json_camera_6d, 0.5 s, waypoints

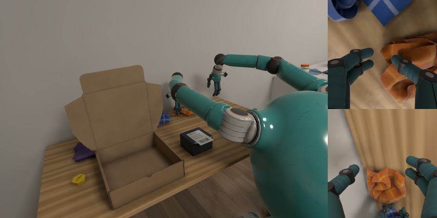R 336 -134 1303, -4 72 70, 31 67 -67, 80, tips 0 -49 146, 12 48 147, -12 48 147. L 105 17 1272, 9 92 39, 13 -40 91, 30, tips 0 24 146, 12 -23 146, -12 -23 146. Base. Camera 1362, -9 -92 -39
{"right": {"position": [0.336, -0.134, 1.303], "rotation": [0.949, -0.193, 0.249, 0.313, 0.670, -0.673], "gripper": 0.080, "thumb": [0.000, -0.049, 0.146], "index": [0.012, 0.048, 0.147], "middle": [-0.012, 0.048, 0.147]}, "left": {"position": [0.105, 0.017, 1.272], "rotation": [-0.988, 0.028, 0.153, 0.129, -0.399, 0.908], "gripper": 0.030, "thumb": [0.000, 0.024, 0.146], "index": [0.012, -0.023, 0.146], "middle": [-0.012, -0.023, 0.146]}, "base": [0.000, 0.000, 0.000]}

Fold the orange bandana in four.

{"right": {"position": [0.336, -0.134, 1.303], "rotation": [0.949, -0.193, 0.249, 0.313, 0.670, -0.673], "gripper": 0.080, "thumb": [0.000, -0.049, 0.146], "index": [0.012, 0.048, 0.147], "middle": [-0.012, 0.048, 0.147]}, "left": {"position": [0.106, 0.036, 1.280], "rotation": [-0.988, 0.029, 0.153, 0.129, -0.398, 0.908], "gripper": 0.030, "thumb": [0.000, 0.024, 0.146], "index": [0.012, -0.023, 0.146], "middle": [-0.012, -0.023, 0.146]}, "base": [0.000, 0.000, 0.000]}
